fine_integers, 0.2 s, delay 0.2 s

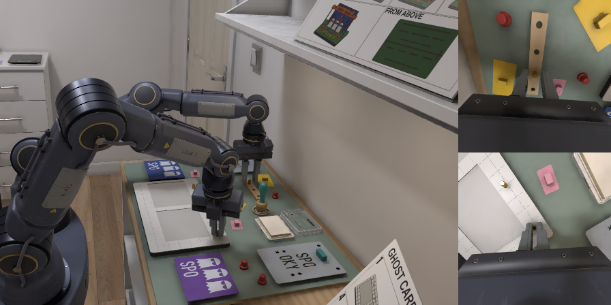R 480 -147 42, 13 22 -97, 86 -51 0, 6. L 661 114 36, 0 1 -100, -100 1 0, 24. Base. Camera 185 -1009 626, 31 87 -39, 95 -31 7
48050,-14704,4184,-25956,-14853,-3375,647,66118,11389,3637,-22082,22309,72,2379,0,0,0

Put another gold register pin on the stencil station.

48047,-14699,4112,-25960,-14857,-3374,2447,66052,11419,3660,-22087,22307,68,679,1,2,0
